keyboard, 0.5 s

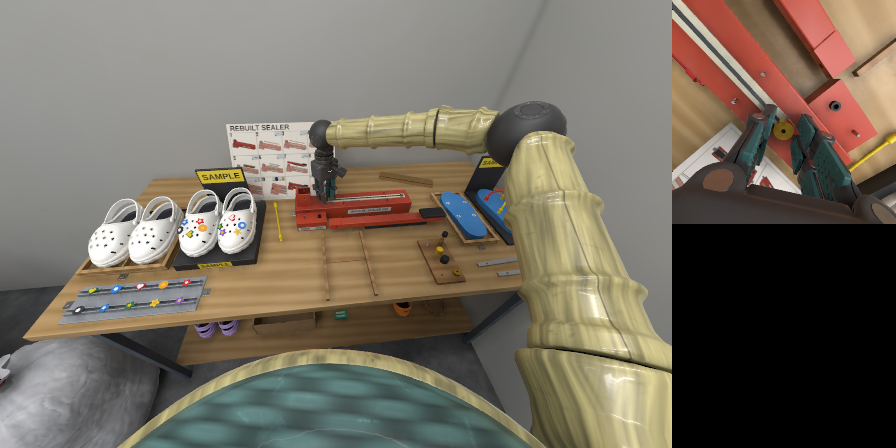R -38 524 675, 0 100 1, -78 1 -63, 30. Base. Camera 610, 0 71 71, 100 0 0

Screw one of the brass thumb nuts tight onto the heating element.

> f1 e27 j1 x17
